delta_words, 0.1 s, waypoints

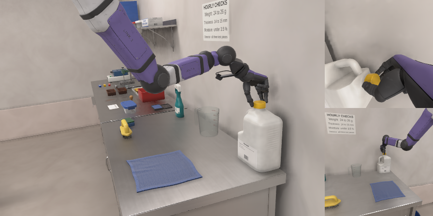R 369 305 998, 26 89 -37, 81 1 59, 30, tips 39 24 120, 23 71 123, 5 67 125, -8 29 64, -17 31 56. Base. Camera 579, -2 29 96, 100 8 0

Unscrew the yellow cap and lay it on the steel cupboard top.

R right 1 up 6 away 1 cw 25 tipright 1 close 17t492545478i498481495m500470484r500499500l500500500 B500500500
